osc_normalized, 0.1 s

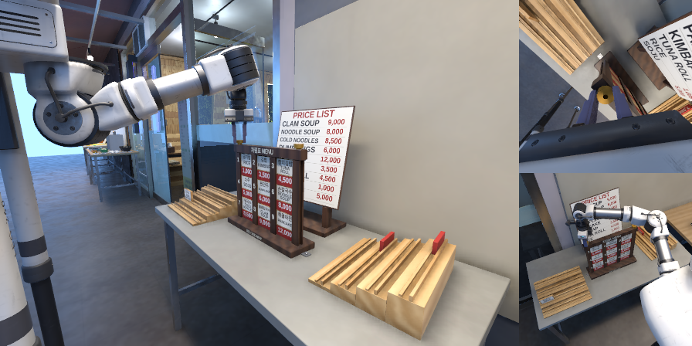R 761 206 342, 1 0 -100, 89 -45 1, 27. Base. Camera 231 -630 391, 59 79 -18, 80 -60 -1

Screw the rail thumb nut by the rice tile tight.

[0.000, 0.000, 0.000, 0.006, -0.002, -0.358, 1.00, 0.000, 0.000, 0.000]
